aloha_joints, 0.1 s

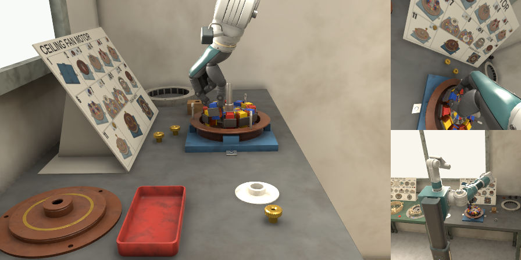R joints 96 33 -125 107 -119 75 -70, 495 -129 101, -26 -5 -97, 85 -49 -20, 5, tips 16 32 124, 16 59 125, 7 45 63, -10 42 56, -22 42 51. Torso joints 765. Base. Camera 488 688 332, 6 -94 -34, -100 -5 -4
[1.670, 0.573, -2.177, 1.874, -2.074, 1.306, -1.224, 0.05, 0.016, 0.032, 0.124, 0.016, 0.059, 0.125, 0.007, 0.045, 0.063, -0.010, 0.042, 0.056, -0.022, 0.042, 0.051, 0.765, 0.000, 0.000, 0.000]

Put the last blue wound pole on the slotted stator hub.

[1.669, 0.575, -2.179, 1.878, -2.077, 1.317, -1.205, 0.00, 0.018, 0.059, 0.112, 0.021, 0.033, 0.112, 0.007, 0.045, 0.063, -0.010, 0.042, 0.057, -0.021, 0.042, 0.051, 0.765, 0.000, 0.000, 0.000]
